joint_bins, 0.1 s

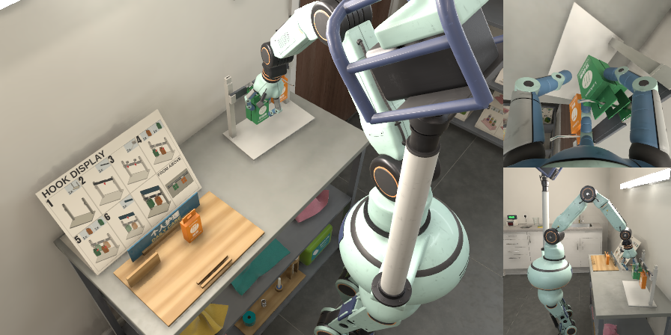R joints 29 33 104 10 25 -15, 487 -262 169, 23 -9 -97, 90 -36 24, 58, tips 0 -35 145, 34 17 146, -34 17 146. Torso joints 315. Base. Camera -49 792 1264, 32 -56 -77, -89 -46 -3

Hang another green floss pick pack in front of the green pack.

128 128 128 128 128 128 77 128 128 128 128 128 128 128 128 128 128 128 128 128
